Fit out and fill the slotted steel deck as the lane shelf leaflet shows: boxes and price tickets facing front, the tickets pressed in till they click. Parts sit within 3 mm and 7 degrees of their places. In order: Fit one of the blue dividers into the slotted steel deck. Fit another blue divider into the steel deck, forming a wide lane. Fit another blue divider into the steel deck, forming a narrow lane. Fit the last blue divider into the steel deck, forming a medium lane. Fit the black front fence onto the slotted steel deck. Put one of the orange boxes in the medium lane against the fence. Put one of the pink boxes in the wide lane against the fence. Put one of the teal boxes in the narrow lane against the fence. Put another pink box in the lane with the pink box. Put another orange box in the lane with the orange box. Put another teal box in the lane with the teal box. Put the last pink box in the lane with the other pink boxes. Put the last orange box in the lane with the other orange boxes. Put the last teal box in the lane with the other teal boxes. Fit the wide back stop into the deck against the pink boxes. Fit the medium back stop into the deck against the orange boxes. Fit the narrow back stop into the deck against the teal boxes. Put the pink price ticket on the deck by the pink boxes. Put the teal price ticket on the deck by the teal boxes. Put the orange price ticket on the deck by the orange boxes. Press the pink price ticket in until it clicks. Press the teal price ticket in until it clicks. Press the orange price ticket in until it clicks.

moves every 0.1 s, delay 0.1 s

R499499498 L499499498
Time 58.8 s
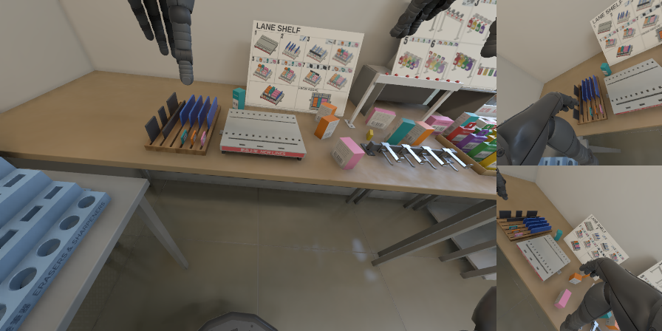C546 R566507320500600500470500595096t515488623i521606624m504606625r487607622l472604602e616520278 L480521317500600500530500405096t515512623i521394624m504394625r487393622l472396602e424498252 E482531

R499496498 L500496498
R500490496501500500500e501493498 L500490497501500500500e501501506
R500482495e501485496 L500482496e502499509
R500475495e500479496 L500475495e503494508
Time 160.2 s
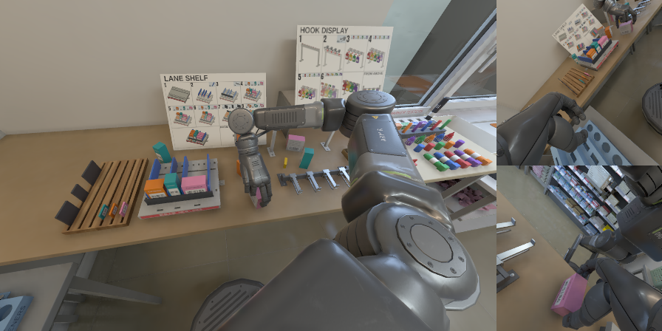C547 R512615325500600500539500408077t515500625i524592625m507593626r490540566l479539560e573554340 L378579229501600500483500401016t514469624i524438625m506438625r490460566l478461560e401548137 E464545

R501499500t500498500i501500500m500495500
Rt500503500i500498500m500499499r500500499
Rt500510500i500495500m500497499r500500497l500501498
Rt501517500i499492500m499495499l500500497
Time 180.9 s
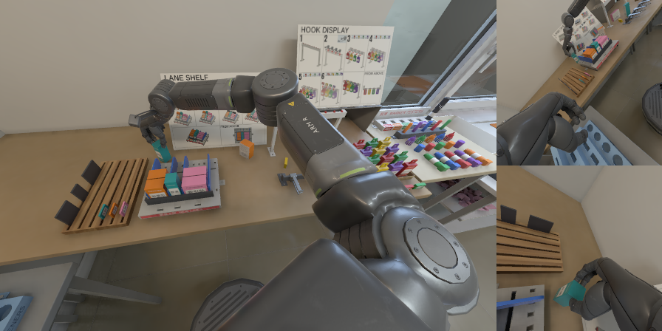C547 R421605369500600500409500543026t515526624i524567625m506567625r490540559l479540553e518545340 L379578228501600500483500401016t514469624i524438625m506438625r490460566l478461560e401548136 E464545

R513444484500492500500e518471499
R521444473500487500500r500501499l500501499e527472501
R529451463500482500500
R536463454500477500500
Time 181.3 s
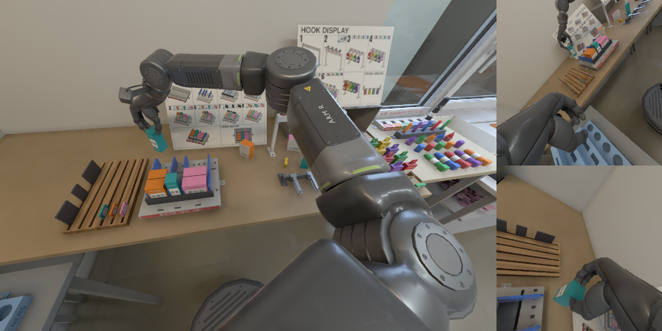C547 R426584361500600500405499531026t515526624i524567625m506567625r490541557l478541552e529533340 L379579229501600500483500401016t514469624i524438625m506438625r490460566l478461560e401548137 E464545

R539473450499475500500t501514496r499501499
R540484448499474499500e538498503
R537491452499476499500e532501502
R528496463499481499500e523502501
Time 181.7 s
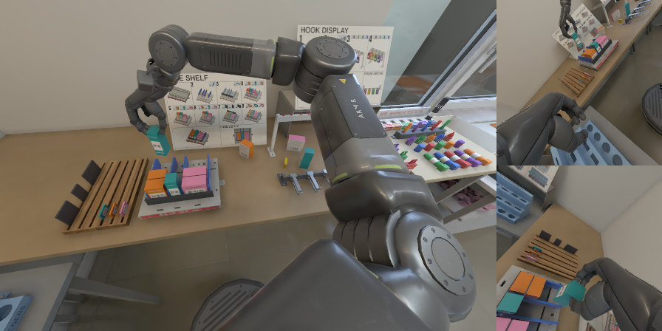C547 R439574345499600500400499502026t515526624i524567625m506567625r490542556l478542551e541531342 L378579229501600500483500401016t514469624i524438625m506438625r490460566l478461560e401548137 E464545

R519498475499487500500
R509500488
hold
R501500500
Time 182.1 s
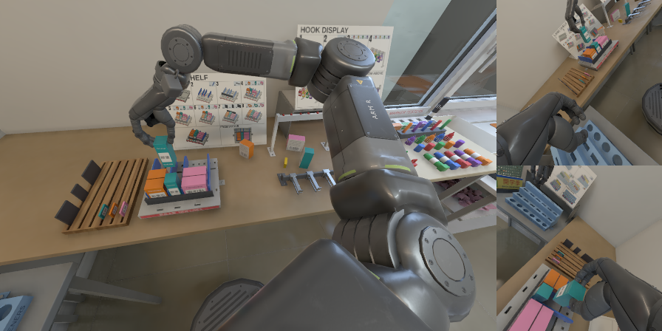C547 R447573333499600500401499483026t515526624i524567625m506567625r490542556l478542551e548532342 L378578228501600500483500401016t514469624i524438625m506438625r490460566l478461560e401548137 E464545

hold
hold
R501505501499498499500
R500512501498496498500
R500521501
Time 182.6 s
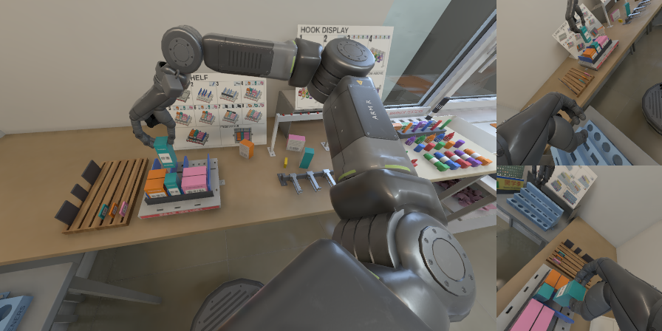C547 R447574333500600500402500482026t515526624i524567625m506567625r490542556l478542551e548533342 L378578228501600500483500401016t514469624i524438625m506438625r490460566l478461560e401548137 E464545

R501527501
R502528501
R502524501e500508502
R501517500
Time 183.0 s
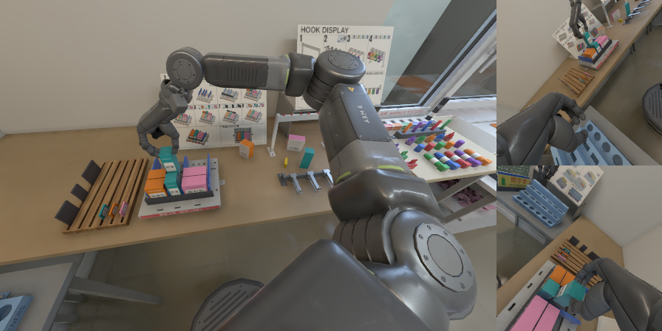C547 R447583333502600498402501479026t515526624i524567625m506567625r490542556l478542551e547538343 L378578228501600500483500401016t514469624i524438625m506438625r490460566l478461560e401548137 E464545

R501512500
R501508500
hold
hold
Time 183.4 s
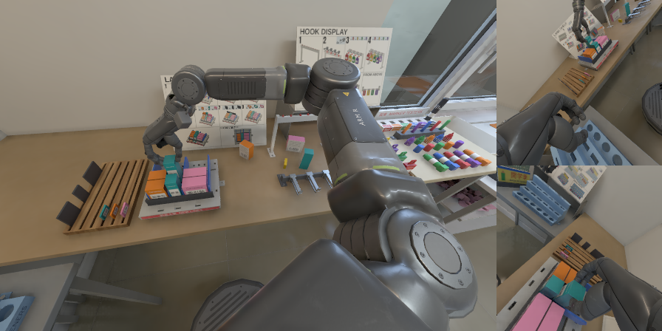C547 R447590333502600498402501479026t515526624i524567625m506567625r490542556l478542551e547540344 L378579229501600500483500401016t514469624i524438625m506438625r490460566l478461560e401548137 E464545

hold
R501504500501500500500
R500511499
R500518498501500500500
R501520497
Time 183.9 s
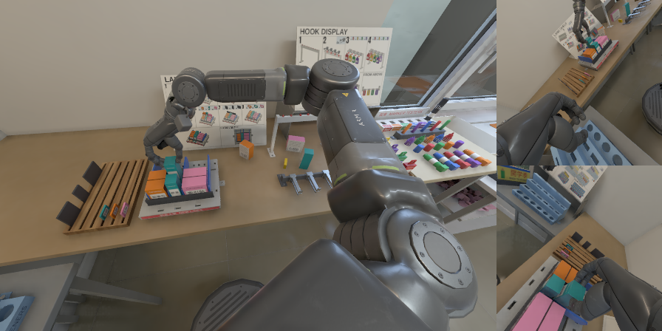C547 R447592333502600499402501479026t515526624i524567625m506567625r490542556l478542551e547541344 L378579229501600500483500401016t514469624i524438625m506438625r490460566l478461560e401548137 E464545

R502517498
R502511500t500510498i499495499m500495499r500501500
R501505500t500503500i500498500m500498500
Rt500499500i500501500m500501500r500499500
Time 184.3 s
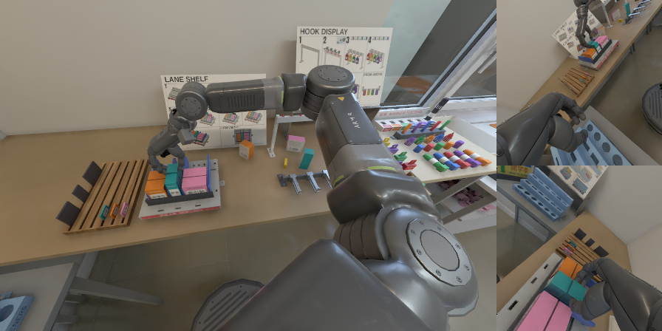C547 R447599332502600499402501479026t514526624i524567625m506567625r490542556l478542551e547544345 L378579229501600500483500401016t514469624i524438625m506438625r490460566l478461560e401548137 E464545

Rt500499500i500501500r500499500
R501499501t500499500i500502500m500502500
Rt500498500i500503500m500503500
Rt500496500i500504500m500504500
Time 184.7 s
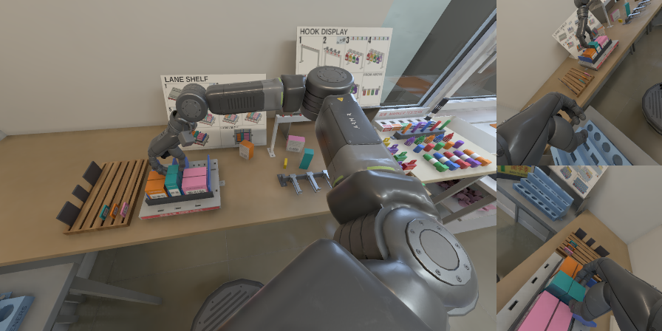C547 R447599332502600499402501479030t514523624i524569625m506568625r490542556l478542551e547544345 L378579229501600500483500401016t514469624i524438625m506438625r490460566l478461560e401548137 E464545

hold
Rt501498500i500502500m500503500r500500503l501498502
Ri500501500r500499504l500499503
R501498500i500501500r500499507l501498506
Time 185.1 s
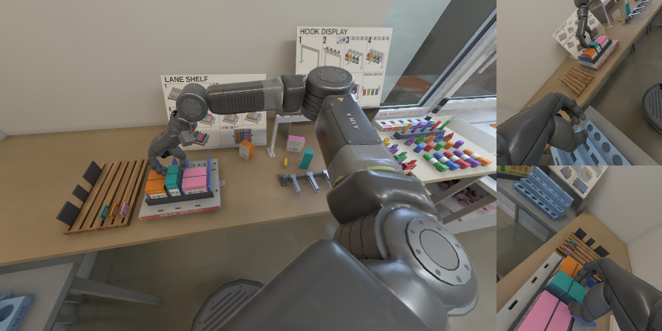C547 R447599333502600499402501479038t514520624i524573625m506572626r490542557l478541552e547544345 L378579229501600500483500401016t514469624i524438625m506438625r490460566l478461560e401548137 E464545

R501492500e500492499
R502483501t500498500i500502500m500502500r500500504l500500503
R507470503502501501500t500492500i500508500m500508500r500500502l500500502
R516461505503502501500t500487500i500513500m500513500r500500502l500500502
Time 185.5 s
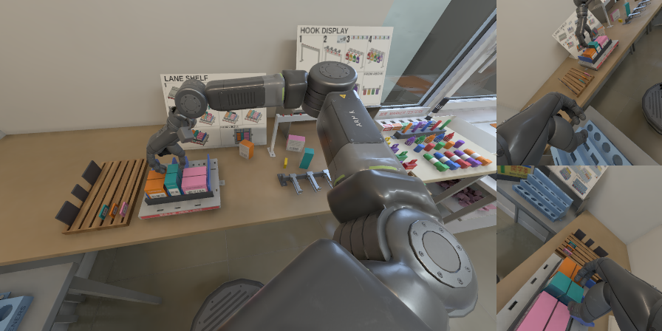C547 R447596332502600499402501479039t515520624i524574625m506574626r490541564l479539557e547541344 L378579228501600500483500401016t514469624i524438625m506438625r490460566l478461560e401548137 E464545

R533468511506503501500t500483500i500517500m500516500
R549481516509504501500t500482500i500517500m500517500
R561493520511505502500e562500487
R565497521512506502500e566505482
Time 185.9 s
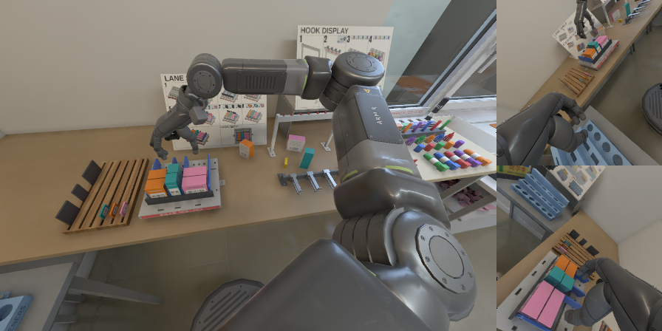C547 R458584336500600507401501483075t515502625i524592626m506591626r490541566l478539559e560537342 L378579229501600500483500401016t514469624i524438625m506438625r490460566l478461560e401548137 E464545

R566500522512506501500e565513478
R566500522512506501500e563518473
R565501522512506500500
R564500522512507500500
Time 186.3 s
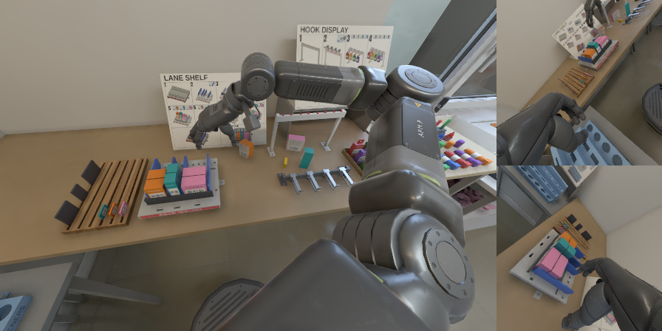C547 R484584345498597524400500491087t515495624i524598626m506598626r490541566l478539559e585542333 L378578228501600500483500401016t514469624i524438625m506438625r490460566l478461560e401548137 E464545

R563501522512507500500
R564501523513506500500
R563501522513506499500
R564501522512506499500e535533451
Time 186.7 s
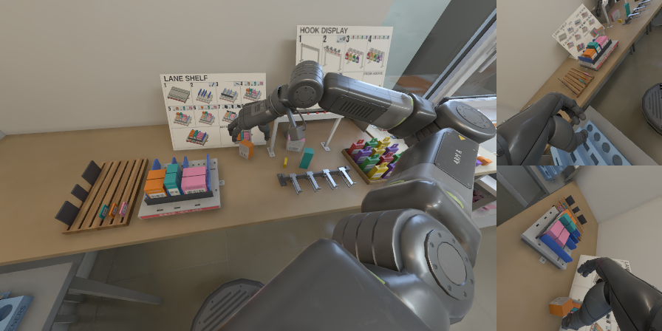C547 R508584355500592540400500500087t515495624i524598626m506598626r490541566l478539559e606553318 L378579229501600500483500401016t514469624i524438625m506438625r490460566l478461560e401548137 E464545

R563501522512506499500
R563501523512506499500
R564501524512507498500
R561503523512507498500e513525457
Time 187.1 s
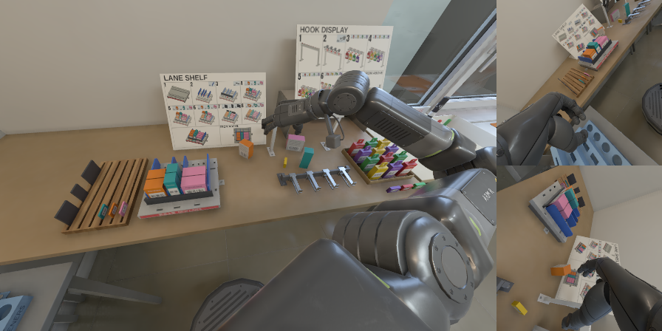C547 R537584365505582557400499510087t515495624i524598626m506598626r490541566l478539559e620567294 L378578228501600500483500401016t514469624i524438625m506438625r490460566l478461560e401548137 E464545

R553512519511506498500e508522462
R543524517509504498500e506518466
R526542515505503498500e503512477
R509553516e501506490
